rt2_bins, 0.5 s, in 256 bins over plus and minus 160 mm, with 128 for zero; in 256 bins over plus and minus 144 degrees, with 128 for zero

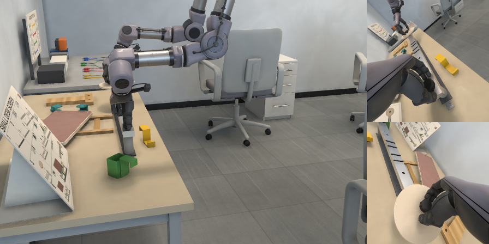R 483 -263 893, -1 0 -100, 75 66 -1, 43, tips 15 18 124, 23 76 126, 5 75 125, -11 40 65, -27 38 58. L 438 277 866, -2 1 -100, -3 100 1, 43, tips 15 -18 124, 23 -75 125, 5 -75 125, -11 -40 65, -27 -37 59. Base. Camera 452 1587 1336, -15 -93 -34, -99 16 -1

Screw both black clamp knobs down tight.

0 128 128 128 128 128 181 140 128 128 128 128 128 128 128 128 128 128 128 129 128 128 129 130 126 128 128 128 184 142 128 128 128 128 128 128 128 128 128 128 128 128 128 128 128 128 128 128
